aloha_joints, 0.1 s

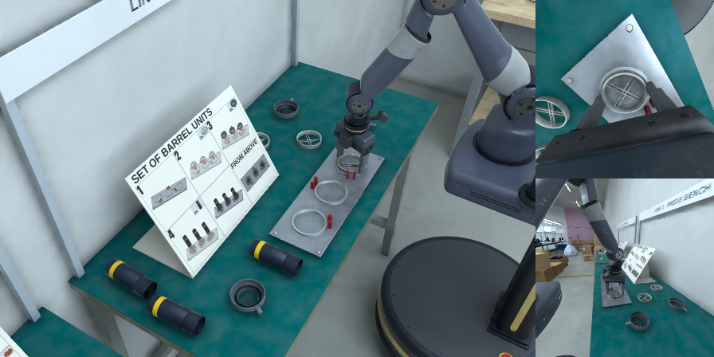R joints -25 49 100 0 30 -46, 426 171 32, 1 0 -100, -95 31 -1, 76. Torso joints 544. Base. Camera 1 1272 1069, 39 -61 -69, -84 -54 -1
[-0.438, 0.858, 1.747, -0.007, 0.531, -0.809, 0.69, 0.544, 0.000, 0.000, 0.000]

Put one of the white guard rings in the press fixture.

[-0.439, 0.856, 1.749, -0.008, 0.531, -0.808, 0.86, 0.544, 0.000, 0.000, 0.000]
